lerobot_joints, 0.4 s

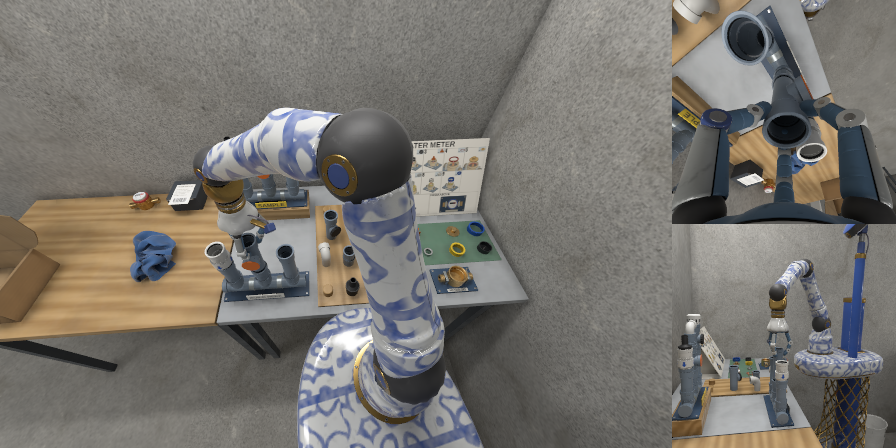R joints -13 23 27 101 -10 58 -67, 425 264 251, -1 3 -100, -36 93 3, 37, tips 0 -24 145, 24 15 146, -24 14 146. Torso joints 587. Base. Camera 14 132 796, 60 -15 -78, -24 -97 0
{"j1.pos": -13.3, "j2.pos": 22.7, "j3.pos": 27.4, "j4.pos": 100.8, "j5.pos": -10.2, "j6.pos": 58.4, "j7.pos": -66.9, "grip.pos": 26, "thumb_x.pos": 0.0, "thumb_y.pos": -24.1, "thumb_z.pos": 145.3, "index_x.pos": 24.3, "index_y.pos": 14.6, "index_z.pos": 145.9, "middle_x.pos": -23.8, "middle_y.pos": 14.3, "middle_z.pos": 146.2, "t1.pos": 587.0, "forward.pos": 0.0, "left.pos": 0.0, "turn_left.pos": 0.0}

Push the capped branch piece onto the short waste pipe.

{"j1.pos": -14.0, "j2.pos": 25.5, "j3.pos": 26.6, "j4.pos": 103.3, "j5.pos": -11.9, "j6.pos": 53.4, "j7.pos": -66.1, "grip.pos": 16, "thumb_x.pos": 0.0, "thumb_y.pos": 8.9, "thumb_z.pos": 126.2, "index_x.pos": -17.2, "index_y.pos": -9.2, "index_z.pos": 113.2, "middle_x.pos": 19.1, "middle_y.pos": -9.9, "middle_z.pos": 111.2, "t1.pos": 587.0, "forward.pos": 0.1, "left.pos": 0.0, "turn_left.pos": 0.0}
